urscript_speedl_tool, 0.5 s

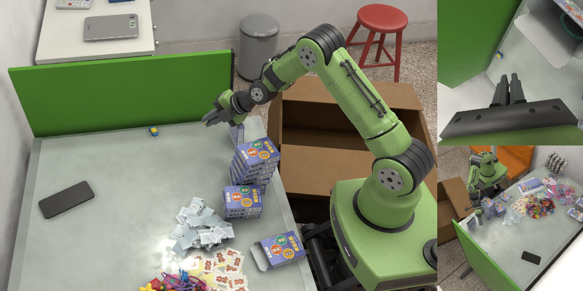R -21 945 1002, -68 70 22, 62 71 -33, 9. Camera 1836, 1 73 69, 100 -1 0

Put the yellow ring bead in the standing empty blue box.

speedl(in_tool([0.106, 0.022, -0.137, -0.40, -0.26, 1.24]), a=5)
rq_move(238)
